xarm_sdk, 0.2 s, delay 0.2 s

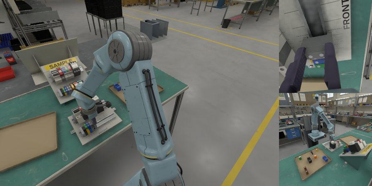R 493 39 74, 0 0 -100, -100 -1 0, 29. Base. Camera 5 131 653, 58 -48 -66, -63 -77 0
arm.set_servo_cartesian([493.1, 38.6, 74.0, 180.0, -0.3, -89.6])
arm.set_gripper_position(340)
base.move(0.0, 0.0, 0.0)

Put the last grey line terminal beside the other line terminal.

arm.set_servo_cartesian([493.0, 40.0, 70.5, 180.0, -0.2, -89.6])
arm.set_gripper_position(246)
base.move(0.0, 0.2, 0.0)
